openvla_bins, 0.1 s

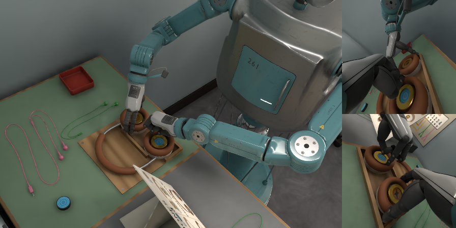R -127 15 1202, -10 64 76, -25 72 -64, 96, tips 15 -12 123, 22 101 125, 4 101 126. L -62 59 1146, -42 46 78, 78 62 5, 0, tips 21 -44 80, 17 -48 124, 6 -44 75. Base. Camera 969, 10 -65 -75

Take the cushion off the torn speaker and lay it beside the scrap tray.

128 126 126 128 128 128 220 128 128 128 128 128 128 128 128 128 128 128 128 128 128 128 0 128 128 128 129 129 128 128 128 128 128 128 128
